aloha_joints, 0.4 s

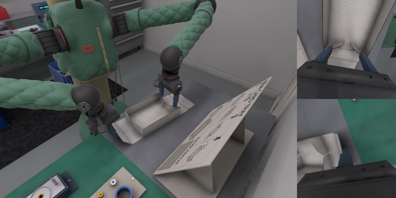R joints 113 53 -115 115 -79 62 -121, 725 -206 38, 13 25 -96, 0 -97 -25, 0. L joints 108 37 -106 109 102 -81 -23, 720 86 61, 0 0 -100, -100 4 0, 84. Torso joints 461. Base. Camera 1145 -351 585, -60 46 -66, 62 79 -2
[1.889, 0.642, -1.846, 1.904, 1.781, -1.414, -0.398, 0.76, 1.968, 0.925, -2.001, 2.010, -1.387, 1.090, -2.109, 0.00, 0.461, 0.000, 0.000, 0.000]

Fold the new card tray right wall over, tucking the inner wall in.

[1.883, 0.646, -1.850, 1.910, 1.773, -1.408, -0.398, 0.84, 1.871, 0.937, -1.918, 1.901, -1.170, 0.995, -2.309, 0.00, 0.461, 0.000, 0.000, 0.000]
